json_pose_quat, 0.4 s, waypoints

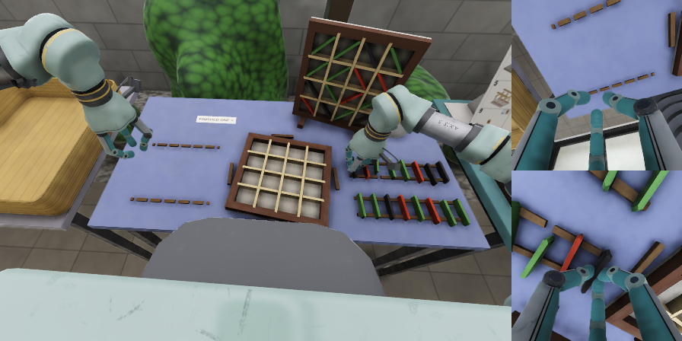R 502 -277 24, 0 0 -100, -1 100 0, 2, tips 0 -11 146, 5 6 144, -5 6 145. L 414 327 176, 0 0 -100, 21 -98 0, 21, tips 0 18 147, 17 -9 147, -16 -9 147. Base. Camera 96 5 599, 54 4 -84, 7 -100 0
{"right": {"position": [0.502, -0.277, 0.024], "rotation": [0.002, -0.005, 1.000, 0.000], "gripper": 0.002, "thumb": [0.000, -0.011, 0.146], "index": [0.005, 0.006, 0.144], "middle": [-0.005, 0.006, 0.145]}, "left": {"position": [0.414, 0.327, 0.176], "rotation": [0.001, 0.994, 0.105, -0.002], "gripper": 0.021, "thumb": [0.000, 0.018, 0.147], "index": [0.017, -0.009, 0.147], "middle": [-0.016, -0.009, 0.147]}, "base": [0.000, 0.000, 0.000]}

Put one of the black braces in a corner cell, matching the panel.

{"right": {"position": [0.495, -0.269, 0.067], "rotation": [0.003, -0.058, 0.998, 0.000], "gripper": 0.029, "thumb": [0.000, 0.016, 0.128], "index": [-0.022, -0.013, 0.120], "middle": [0.022, -0.013, 0.119]}, "left": {"index": [0.016, -0.009, 0.147]}}
